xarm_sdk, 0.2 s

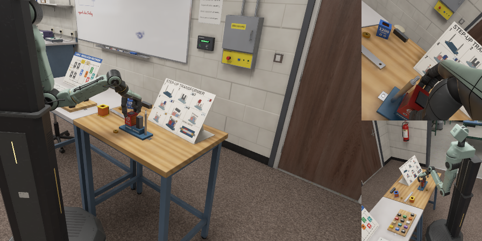R 248 -427 993, -1 -1 -100, 77 -63 -1, 54, tips 20 19 148, 30 92 150, 8 92 151, -13 52 67. Base. Camera -1127 -687 1569, 92 -2 -40, 1 -100 7
arm.set_servo_cartesian([248.3, -427.2, 992.9, -179.7, 0.7, 50.7])
arm.set_gripper_position(396)
arm.move_thumb(20.4, 19.1, 148.5)
arm.move_index(30.3, 91.9, 150.1)
arm.move_middle(8.3, 91.8, 150.5)
arm.move_ring(-13.3, 51.8, 67.1)
base.move(0.0, 0.0, 0.0)

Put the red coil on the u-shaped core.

arm.set_servo_cartesian([251.8, -426.3, 1023.7, -179.7, 0.7, 51.2])
arm.set_gripper_position(485)
arm.move_thumb(20.4, 12.1, 148.5)
arm.move_index(30.3, 99.9, 150.1)
arm.move_middle(8.3, 99.8, 149.5)
arm.move_ring(-13.3, 49.8, 73.1)
